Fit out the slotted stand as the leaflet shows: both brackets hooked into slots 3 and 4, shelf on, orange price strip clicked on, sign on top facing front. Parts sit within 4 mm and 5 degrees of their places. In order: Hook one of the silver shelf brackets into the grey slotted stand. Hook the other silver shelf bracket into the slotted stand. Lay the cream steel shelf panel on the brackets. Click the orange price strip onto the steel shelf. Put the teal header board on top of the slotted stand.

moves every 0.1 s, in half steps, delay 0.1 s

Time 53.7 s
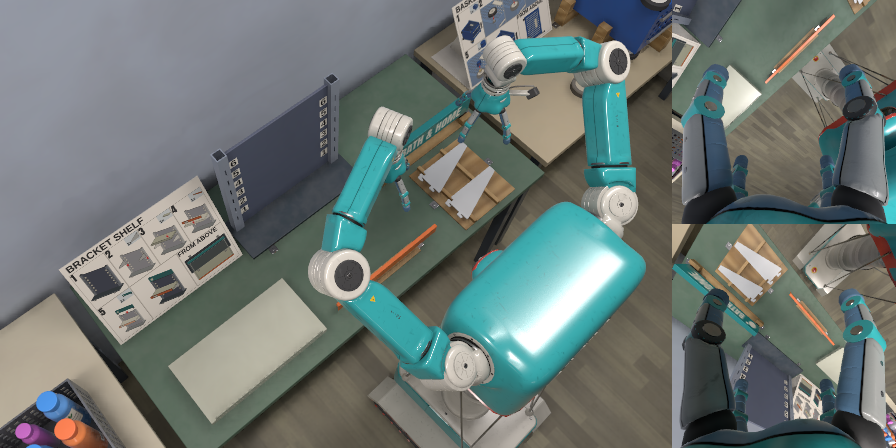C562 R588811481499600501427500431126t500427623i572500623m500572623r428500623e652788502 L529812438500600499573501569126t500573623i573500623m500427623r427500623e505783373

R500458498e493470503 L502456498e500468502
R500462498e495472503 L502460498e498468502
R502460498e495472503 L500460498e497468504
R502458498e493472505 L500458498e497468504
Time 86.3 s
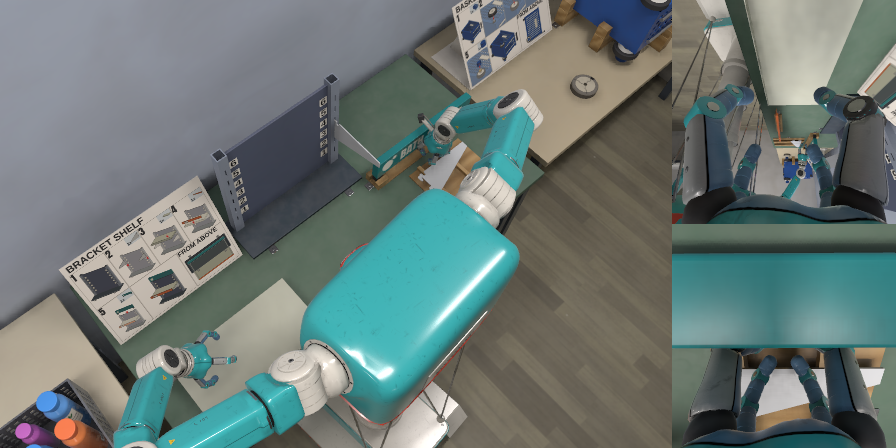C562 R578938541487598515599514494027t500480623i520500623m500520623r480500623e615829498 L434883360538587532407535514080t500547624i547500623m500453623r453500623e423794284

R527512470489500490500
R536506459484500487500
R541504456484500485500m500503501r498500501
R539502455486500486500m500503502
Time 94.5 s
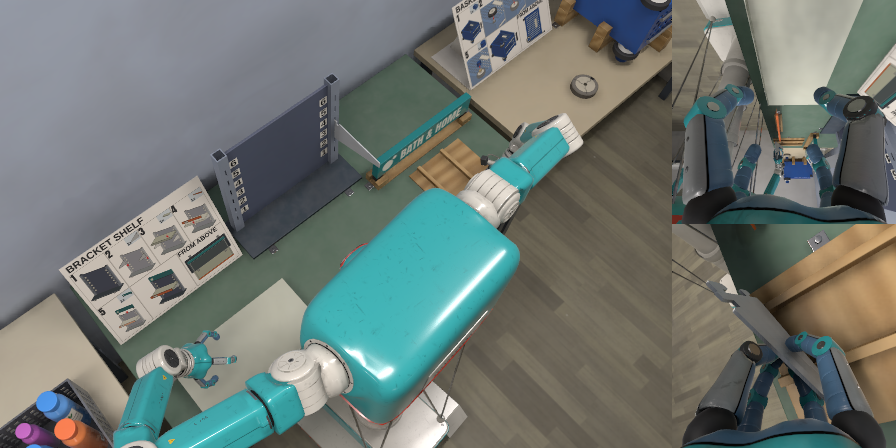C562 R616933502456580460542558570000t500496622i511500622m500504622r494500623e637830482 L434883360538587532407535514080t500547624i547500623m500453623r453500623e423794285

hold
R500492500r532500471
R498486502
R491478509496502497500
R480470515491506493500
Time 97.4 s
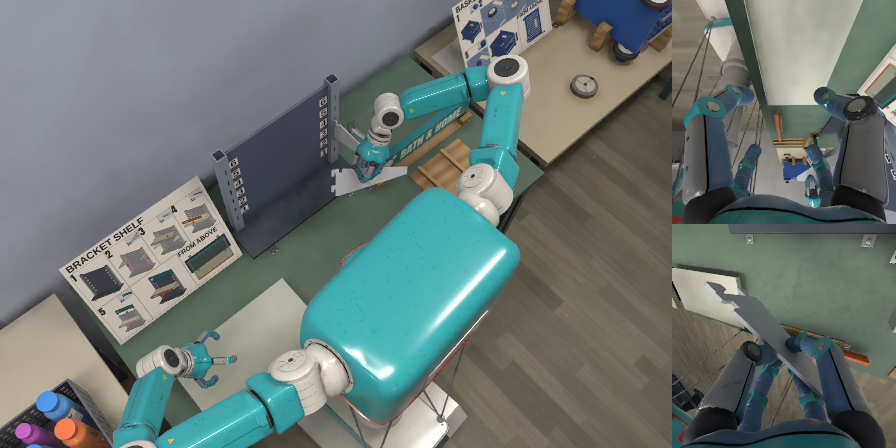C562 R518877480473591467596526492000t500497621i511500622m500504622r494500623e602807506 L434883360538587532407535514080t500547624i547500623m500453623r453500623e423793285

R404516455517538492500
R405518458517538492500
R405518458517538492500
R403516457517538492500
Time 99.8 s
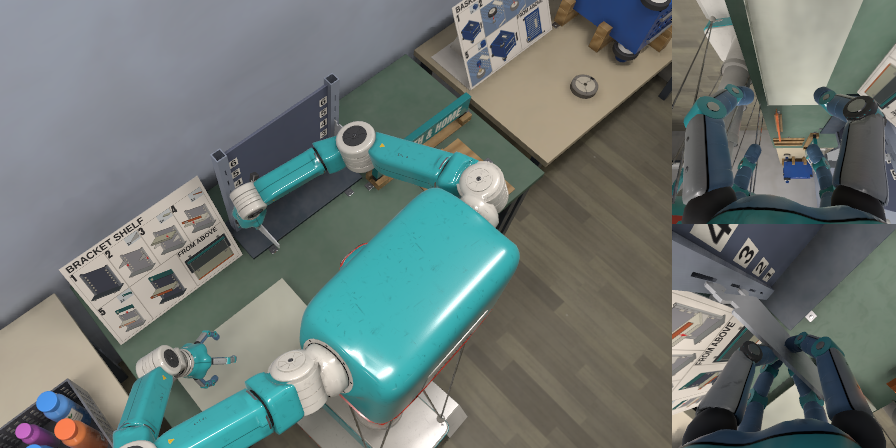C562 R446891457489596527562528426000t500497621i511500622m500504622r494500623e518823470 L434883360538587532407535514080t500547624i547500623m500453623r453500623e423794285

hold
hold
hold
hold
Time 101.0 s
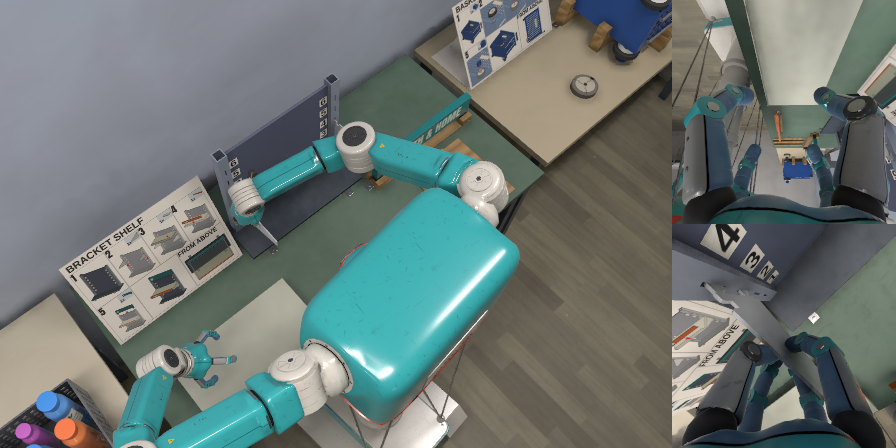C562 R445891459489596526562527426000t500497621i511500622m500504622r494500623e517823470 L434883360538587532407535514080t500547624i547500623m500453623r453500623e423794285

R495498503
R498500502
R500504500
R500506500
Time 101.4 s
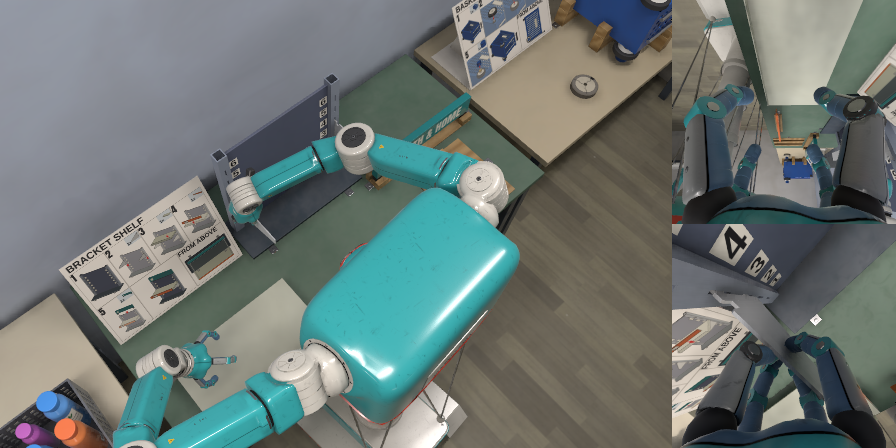C562 R443892461489596526562527426000t500497621i511500622m500504622r494500623e517824469 L434883360538587532407535514080t500547624i547500623m500453623r453500623e423794285

R500506498
R502506498
R502504500
R502504500
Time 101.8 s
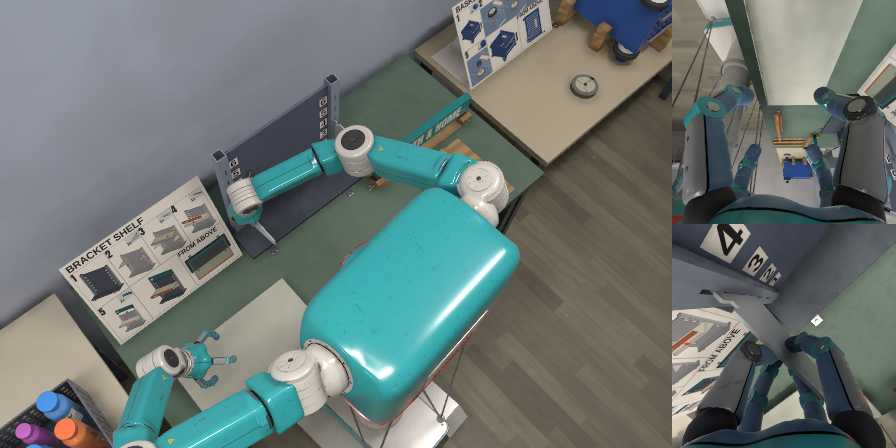C562 R443894460489596526562527426000t500497621i511500622m500504622r494500623e517825468 L434883360538587532407535514080t500547624i547500623m500453623r453500623e423794285

R500502498
hold
hold
hold
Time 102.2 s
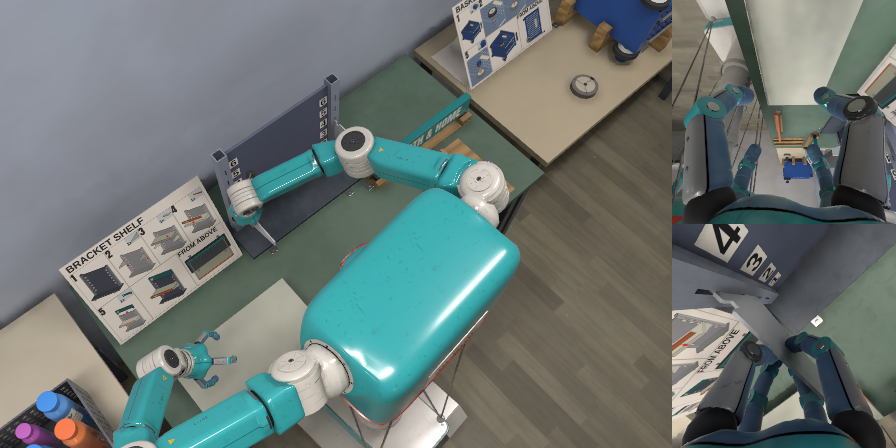C562 R443894460489596526562527426000t500497621i511500622m500504622r494500623e517825467 L434883360538587532407535514080t500547624i547500623m500453623r453500623e423794285

hold
Rt500527475i462500461m500463457r539500456
Rt500518484i470500474m500472471r530500470
R500500498t500498497i491500493m500495493r507500492
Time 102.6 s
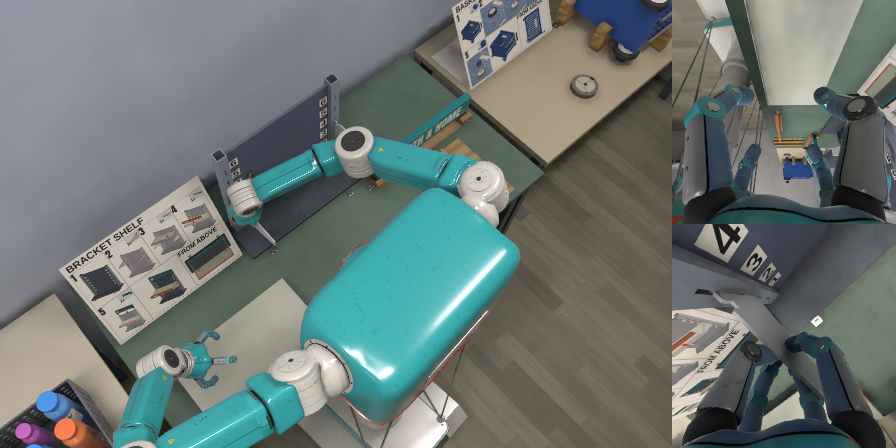C562 R443894460489596526562527426000t500497621i511500622m500504622r494500623e517825467 L434883360538587532407535514080t500547624i547500623m500453623r453500623e423794285

R498500498t500483502i509500501m500516501r486500500
R498498498t500480503i512500502m500520503r484500501
R498494498t500480504i512500502m500521504
R500492498t500491502i507500502m500511502
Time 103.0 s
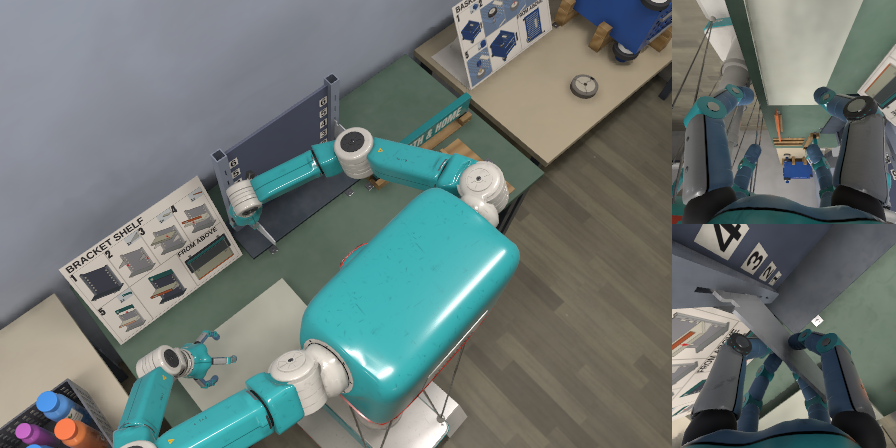C562 R443895460489596526562527426024t500480622i519500623m500518622r482500622e516825467 L434883360538587532407535514080t500547624i547500623m500453623r453500623e423794285

R501488496t500499500i502500500m500503500
R501480496t500503500m500499500
R503468494i499500500m500498500
R507456491
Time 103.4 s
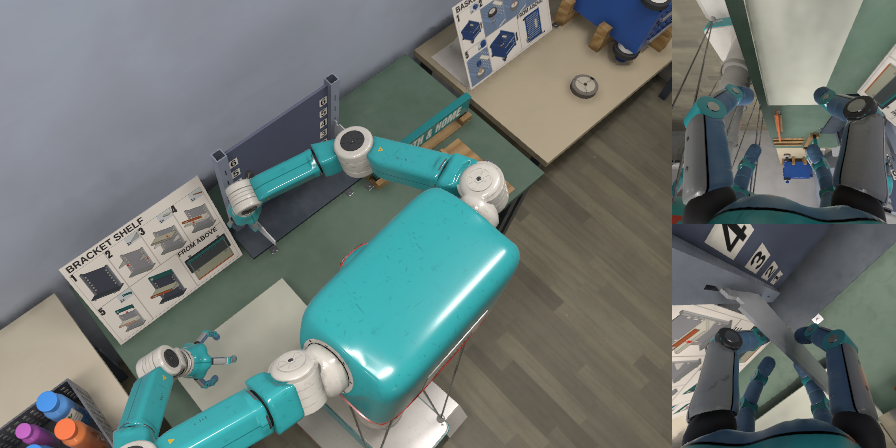C562 R443892460489596526562527426034t500477623i523500623m500524623r477500623e516823468 L434883360538587532407535514080t500547624i547500623m500453623r453500623e423794285

R513448484
R519444479
R520454477
R517466482
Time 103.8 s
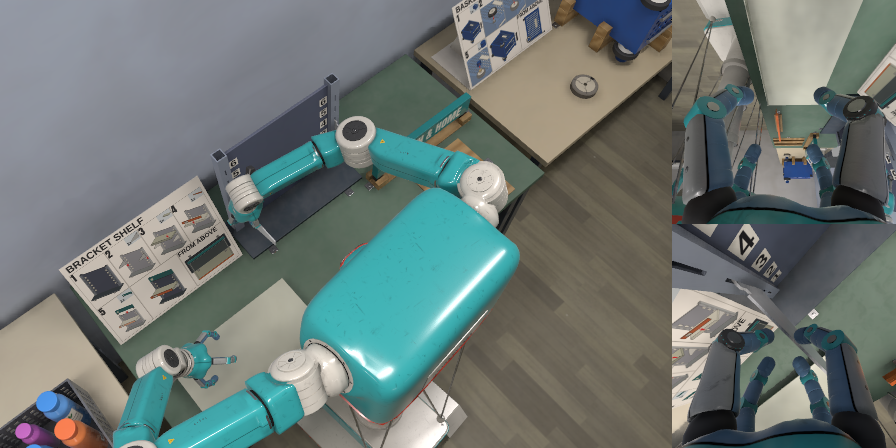C562 R446881456489596526562527426032t500478623i523500623m500523623r477500623e517817472 L434883360538587532407535514080t500547624i547500623m500453623r453500623e423794285

R510480489
hold
hold
hold
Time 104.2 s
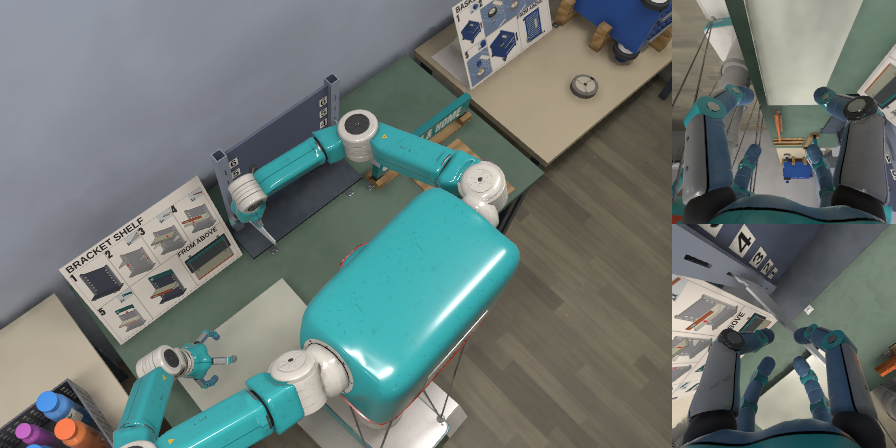C562 R447878454489596526562527426032t500478623i523500623m500523623r477500623e518816473 L434883360538587532407535514080t500547624i547500623m500453623r453500623e423794285

R513500494498502502500t500492500i508500500m500508500r492500500 L498504498
R528502490496506501500t500499500i500500499m500500499r501500500 L494510497
R549506485490510502500t500502500i498500500m500499500r502500500 L488520496
R568508478483514506500t500497500i504500500m500504500r496500500 L482532497
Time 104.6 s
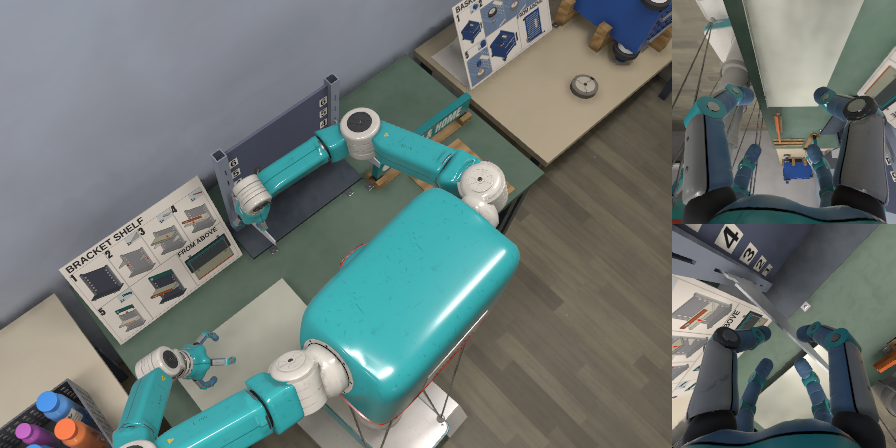C562 R451879453489596524560526424037t500474623i525500623m500525623r475500623e519817475 L433885360538587532407535514080t500547624i547500623m500453623r453500623e422794285

R585512472481518507500t500486500i514500500m500514500r486500500 L476542496
R596514468479522505500t500478500i522500500m500522500r478500500 L475546494
R600514466477522505500r482500500 L473548492
R600514466475520506500 L473548492
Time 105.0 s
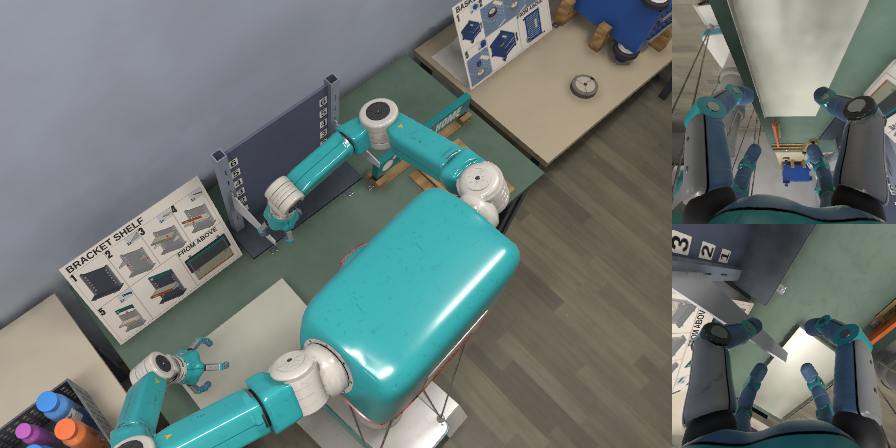C562 R472882445486599509545515412072t500456624i542500624m500542623r458500623e534825489 L427896359538587532408536514080t500547624i547500623m500453623r453500623e420801288

R594518465475520506500 L473548494
R582522464477522507500 L471548494
R556534462477520507500 L471548494
R530548458477520507500 L473548494
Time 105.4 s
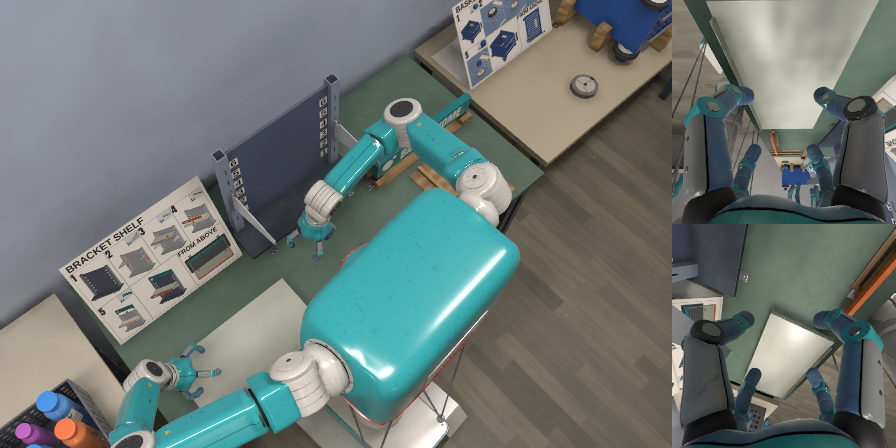C562 R488887438481598496532502405079t500454623i546500623m500546623r453500623e546832494 L421906358538587532408536514080t500547624i547500623m500453623r453500623e418807291

R504564456479520505500 L473548494
R482574455479518505500 L471548494
R473578453479518507500 L471548494
R473578453479520507500 L473548494500498500500
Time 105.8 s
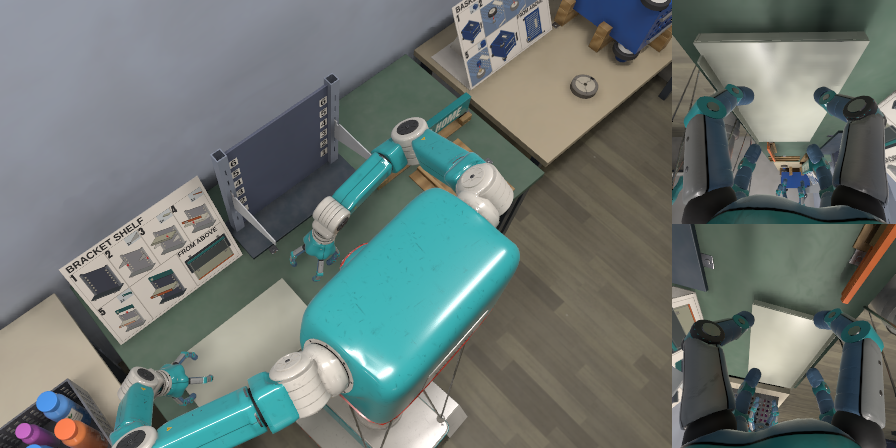C562 R486904427474595482517486402080t500454623i546500623m500546623r453500623e553849487 L414918357538587532408536514080t500547624i547500623m500453623r453500623e417818295

R473578453479520507500 L477544494
R472576455479518507500e511554453 L479536495
R474570460481518507500e509546455 L484524496
R479560465485516508500e508540457 L490514497
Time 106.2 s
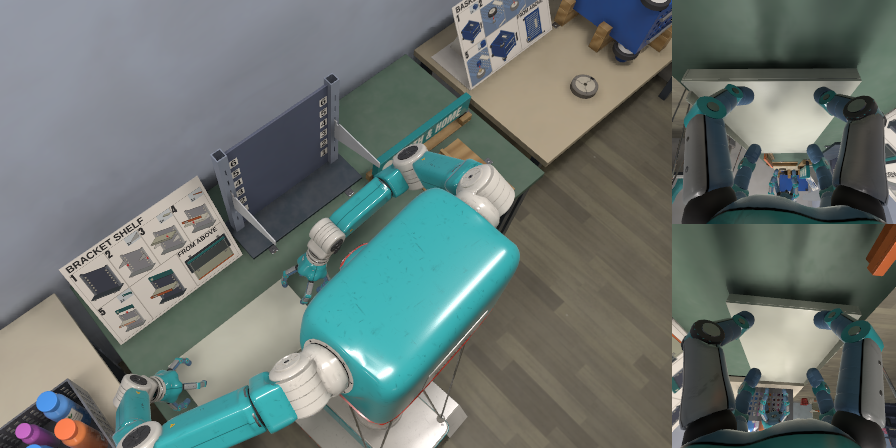C562 R480921418466590471504471404080t500454623i546500623m500546623r453500623e555861477 L410926356538586533408536513080t500547624i547500623m500453623r453500623e417826299

R486542474489510504500
R492524485493506503500
R497510493496504501500
hold
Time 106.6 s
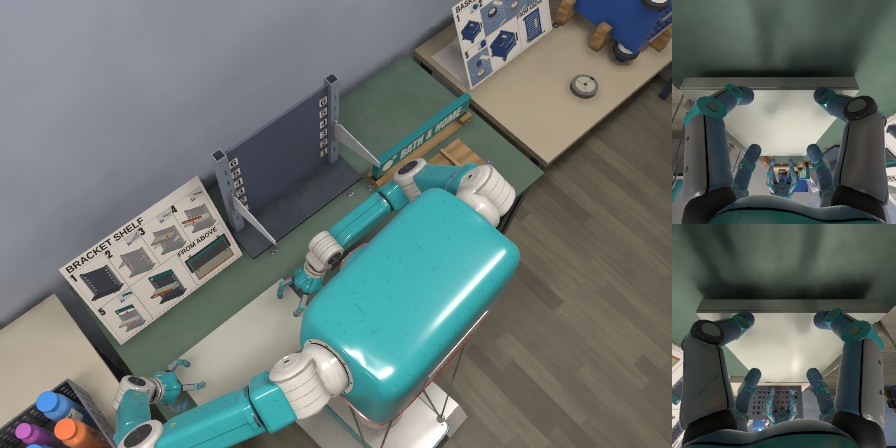C562 R477927414462587468499465406080t500454623i546500623m500546623r453500623e556865472 L409927356538587533408536513080t500547624i547500623m500453623r453500623e418826299

hold
hold
R502508498 L505508497
R505520497500498502500 L511522496
R507532495 L515536492
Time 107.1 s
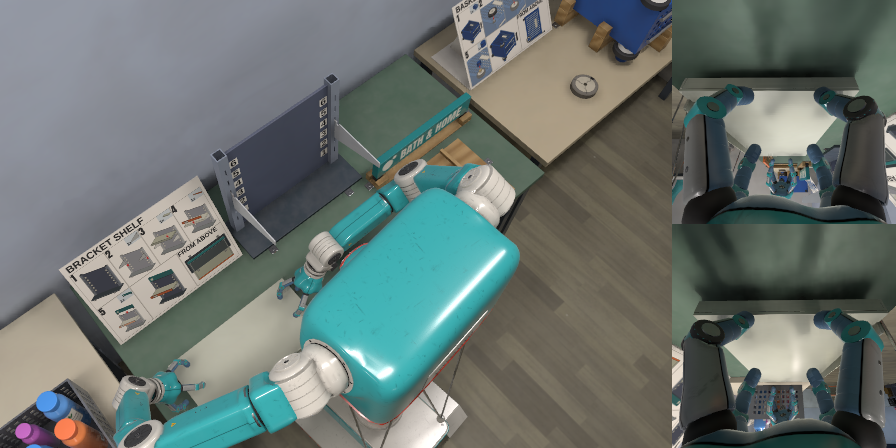C562 R477929414462587467499465406080t500454623i546500623m500546623r453500623e557866471 L410929355538587533408536513080t500547624i547500623m500453623r453500623e418828299

R507538497502498502500 L518542490
R505532497 L515538492
R501524496500500502500 L510528498
R495514491 L508518503
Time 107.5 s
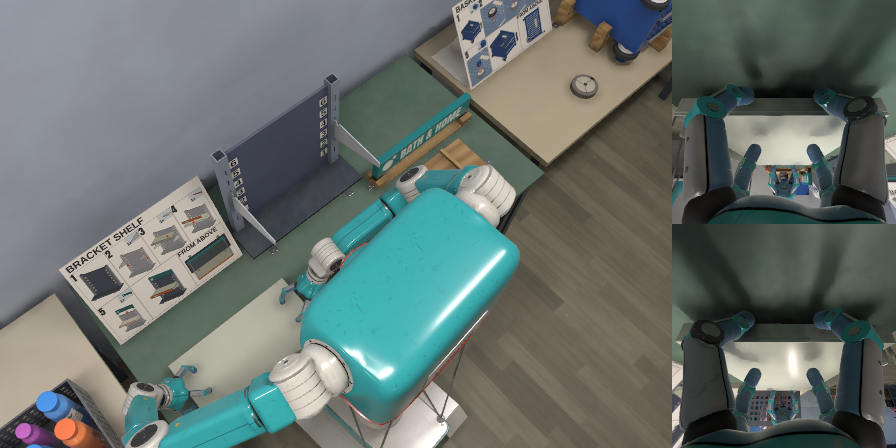C562 R478936413462586467501465406080t500454623i546500623m500546623r453500623e558868468 L413937354538586533408536514080t500547624i547500623m500453623r453500623e419833300

R491506491 L511510508
R490500488 L513502508
R488500488 L517502511
R488498488 L515500510
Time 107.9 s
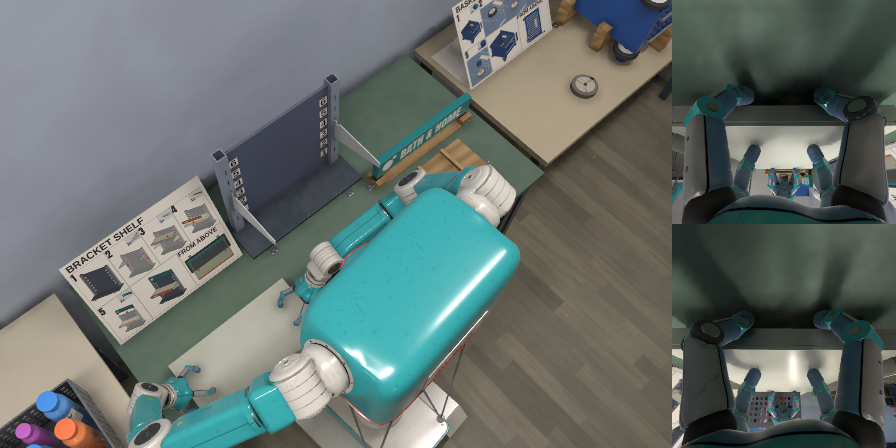C562 R477938411461586467501464407082t500453623i547500623m500548623r453500623e556869466 L415939355538586533408536513081t500547624i547500623m500452623r453500623e420835301

R488498488 L514500512
Rt500506499i493500499m500493500r507500500 Lt500495500i494500500m500505500r505500500
Rt500513499i483500498m500484499r516500499 L513500510t500489499i485500499m500514499r513500499
Rt500521497i473500495m500473496r526500496 Lt500481498i475500496m500523497r523500497
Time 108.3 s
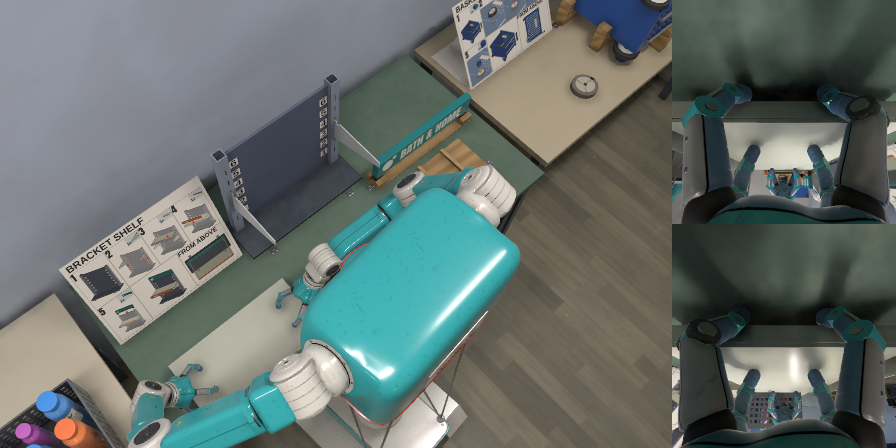C562 R476938411461586467500464407086t500449623i549500623m500548623r452500623e556870465 L416939356537587533407535513085t500550623i549500623m500452623r452500623e420835302

Rt500523497i471500494m500470494r530500494 Lt500478497i471500494m500528495r527500495
R491496491t500520498i475500496m500473496r526500496 Lt500482498i476500496m500523497r522500497
R489492490t500516499i480500498m500479498r520500498e480492497 L512496512t500486499i482501498m500515499r514501499
R489484490t500511499i486500498m500486499r513500499 L512490512t500490499i487501498m501508500r507501500
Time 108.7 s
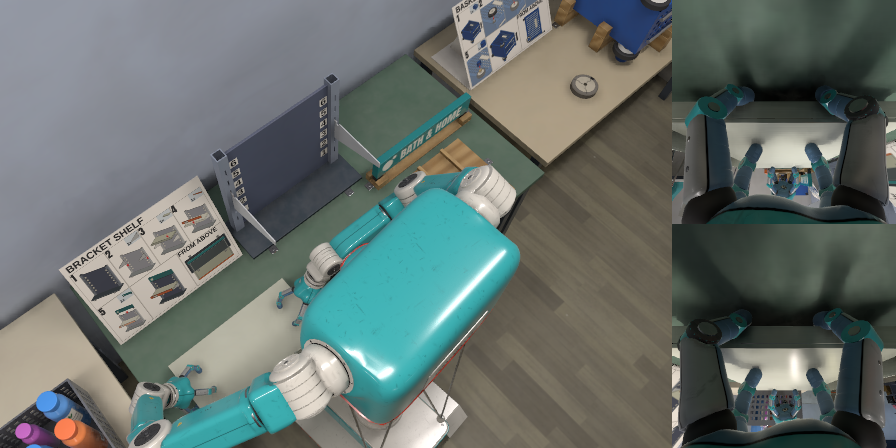C562 R476938411459585466501463407081t500451623i546500623m500545622r456500622e556869466 L415939355538586534408536513079t500548623i546500623m500456622r457500622e420835301

R491470491t500509500i490500499m500491500r508500500 L514474514t500492499i490501499m501504500r503501500
R496452489t500507500i492500500m500495501r505500501 L518456515t500494499i493501499m501501500r500501500
R503434494t500506500i494500500m500497501r502500501 L525438520t500495500i494502500m501499501r498502501
R512418502t500505500i494500500m500499501r501500501 L535426525t500495500i495502500m501497501r497502501
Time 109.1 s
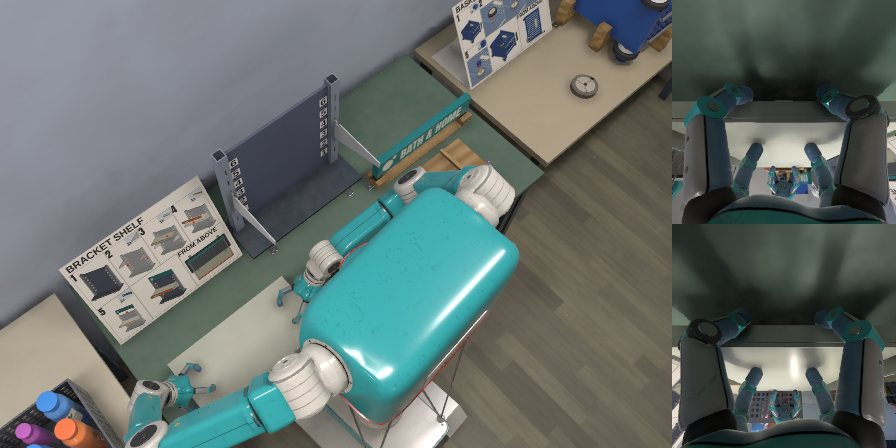C562 R477932412460585467501464407081t500450623i548500623m500544622r456500622e558868469 L416933356538586533408536513079t500550623i548500623m500457622r457500622e418828299

R521408511t500507499i492500499m500498500r502500500e504472543 L543414535t500496500i495502500m501497501r497501501
R528404516t500509499i489500499m501495500r505500500e507466550 L551408540t500494500i493502500m502499501r499502501e484426500
R533402523t500511500i486499499m501493500r507499500e513464550 L554404542t500490500i486502499m502506500r506502500
R535402525t500510500i487500499m500492500r508500500e515462549 L558404545t500484499i479502497m502513499r513502499
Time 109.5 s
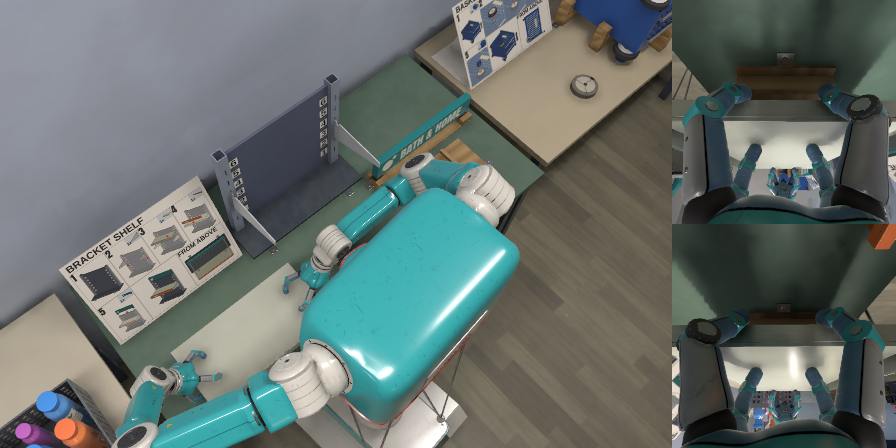C562 R482917416460586467500464407081t500449623i549500623m500544622r456500622e561863477 L422919360537587533407535513084t500551623i550500624m500454623r454500623e416817297

R538404528t500509500i489500499m500493500r507500500e517458547 L559406549t500480497i474503495m502519497r519503497
R538406530i490500499m500494500r506500500e519454547 L561408552t500481498i475500496m500521497r521500497
R538406532 L563410552t500484498i478500496m500519497r518500497
R538406532i488500499m500493500r507500500 L563412552t500488499i484500498m500512499r512500499
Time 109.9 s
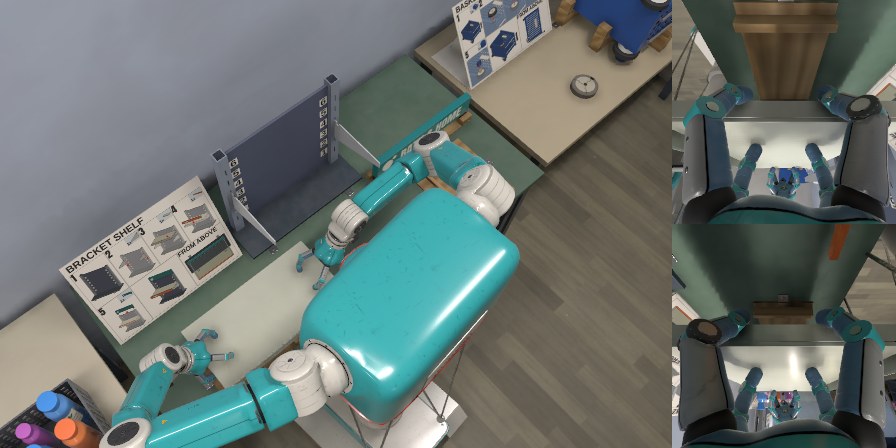C562 R492899424460586467500464407081t500449623i549500623m500544622r456500622e569855489 L431900369538586534407536513080t500550623i548500623m500456623r457500622e415805296

R537410536t500511499i487500499m500492500r508500500 L562414556t500490500i488500499m500508500r507500500
R537418540i486500499 L560422561t500492500i490500499m500505500r504500500
R533436551e539434538 L558438573t500493500i492500500m500503501r502500501
R531452563t500510500i487500499 L554452585t500494500i493500500m500501501r501500501
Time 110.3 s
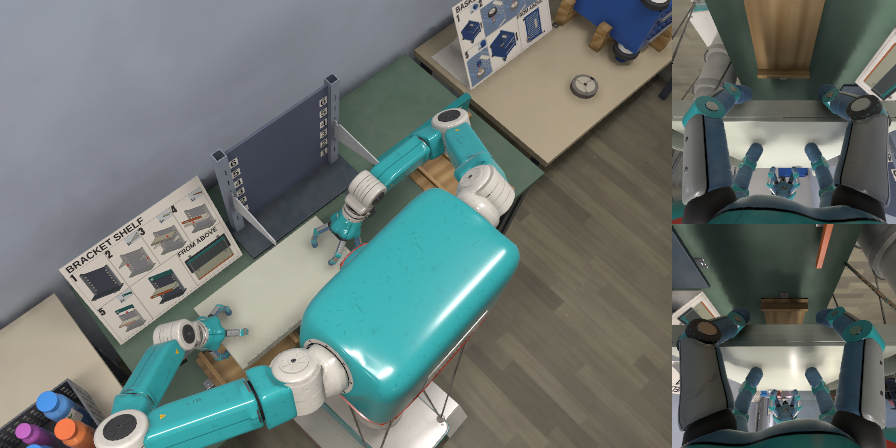C562 R502882434460586467500464407081t500449623i549500623m500544622r456500622e579843498 L441883379538586534408536512081t500551623i549500623m500457622r457500622e414798299

R527470577i489500499m500494500r506500500 L550470596t500493500i492500500m500502501
R526484585t500509500 L549482604t500490500i487500499m500505500r505500500
R525488589i490500500m500495501r505500501 L548486610t500487499i483500498m500509499r509500499
R525490591 L548488610t500486499i481500498m500511499r511500499e491514626
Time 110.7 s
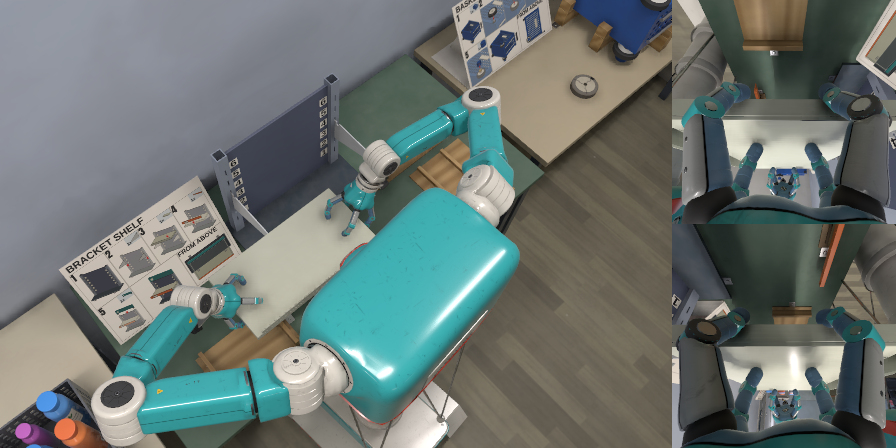C562 R511876455461586467500464407082t500449623i549500623m500544622r457500622e600826503 L450877399538586533408536512081t500552623i550500623m500457623r457500622e409801322

R525490591i489500499m500494500r506500500 L548488610e500508623
R525490589t500511500i487500499m500493500r507500500 L548488610i483500499m500509500r509500500e510510623
R525490589t500512500i486500499m500492500r508500500 L549490608500502500500t500488500i485500499m500508500r508500500e517512616
R523490588 L547490608t500489500i486500499m500506500r506500500
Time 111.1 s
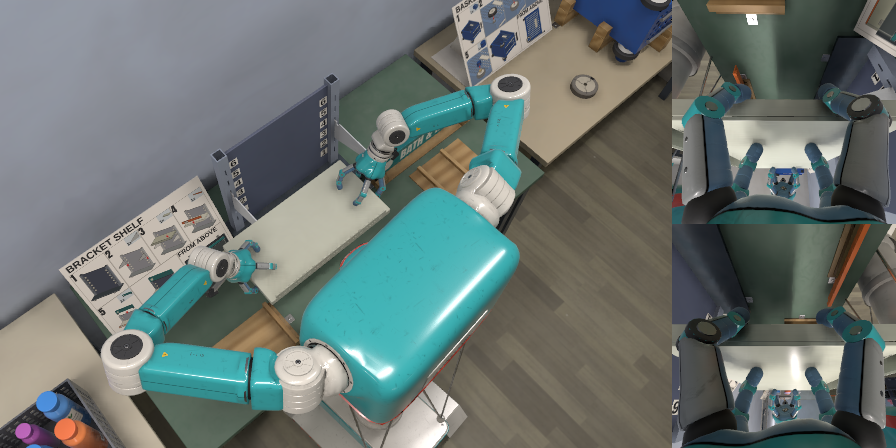C562 R517876474460586466500464407082t500448623i549500623m500543622r457500622e610818502 L457877418538586533408536512081t500551623i550500623m500457622r457500622e409804339

R518492586 L541490605t500490500i487500499
R510492582t500511500 L533488602m500505500r505500500
R497498574 L520494594r506500500
R482498566504498499500 L505496586m500506500
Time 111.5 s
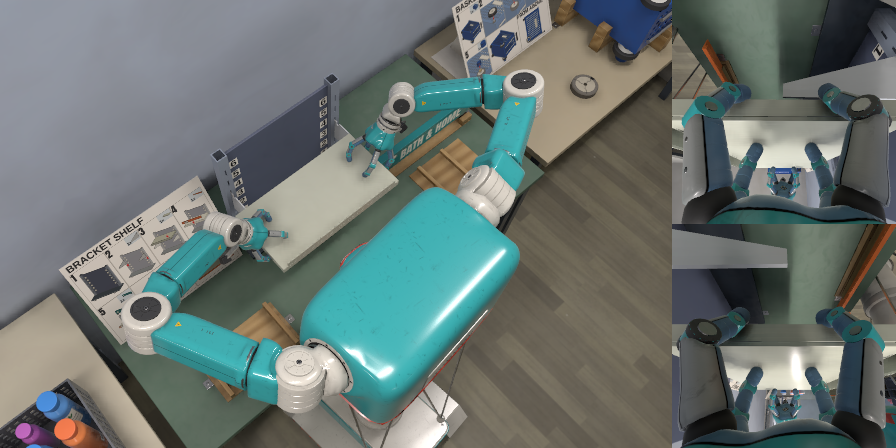C562 R523875495460585466500464407081t500449623i549500623m500543623r457500623e615813501 L462877439539586533408537512081t500551623i550500623m500457623r457500622e415807358

R470498552 L493500572502502502500
R464502539504498501500 L488500557
R468502522 L494498540
R478498509 L502494529
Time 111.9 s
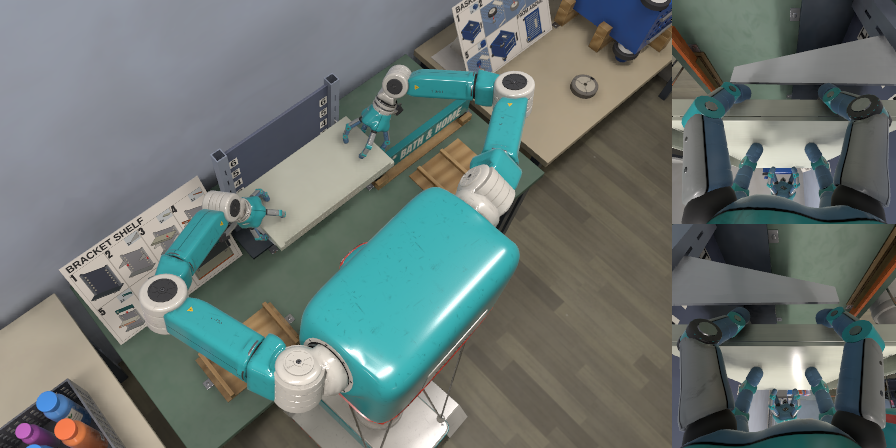C562 R520877509460585467500464407081t500449623i549500623m500543623r457500623e609817503 L459879454538586534408536513081t500551623i550500623m500457623r457500622e420812368

R486494498
hold
L513488506
L513488506500502502500
